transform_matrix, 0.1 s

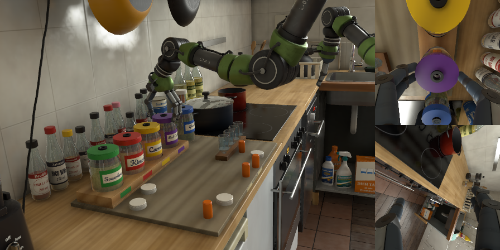R 351 -423 229, 61 -44 -65, 53 -38 76, 126, tips 0 -75 146, 12 74 147, -12 74 147. L 670 172 142, 0 0 -100, 100 10 0, 74, tips 0 46 145, 12 -45 146, -12 -46 146. Base. Camera -113 1100 460, 57 -77 -28, -81 -58 -6
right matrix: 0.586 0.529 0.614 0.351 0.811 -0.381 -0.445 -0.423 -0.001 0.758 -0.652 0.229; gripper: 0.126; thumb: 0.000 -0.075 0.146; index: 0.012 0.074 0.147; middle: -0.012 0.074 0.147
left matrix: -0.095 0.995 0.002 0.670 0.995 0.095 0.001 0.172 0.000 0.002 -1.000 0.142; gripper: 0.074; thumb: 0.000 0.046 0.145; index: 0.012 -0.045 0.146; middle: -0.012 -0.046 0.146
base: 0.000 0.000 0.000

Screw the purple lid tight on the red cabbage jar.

right matrix: 0.586 0.529 0.614 0.352 0.811 -0.380 -0.445 -0.423 -0.002 0.759 -0.651 0.229
left matrix: -0.095 0.995 0.002 0.669 0.995 0.095 -0.002 0.171 -0.002 0.001 -1.000 0.143; gripper: 0.060; thumb: 0.000 0.040 0.145; index: 0.012 -0.040 0.146; middle: -0.012 -0.041 0.146
